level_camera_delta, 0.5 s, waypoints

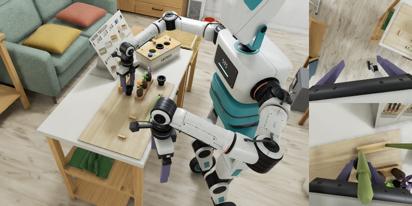R -114 1012 1155, 0 100 0, 63 0 77, 54. L 47 786 506, 0 100 0, -22 0 98, 128. Base. Camera 1874, 3 70 71, 100 -4 0

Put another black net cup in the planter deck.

R500455500500500500490 B500500500
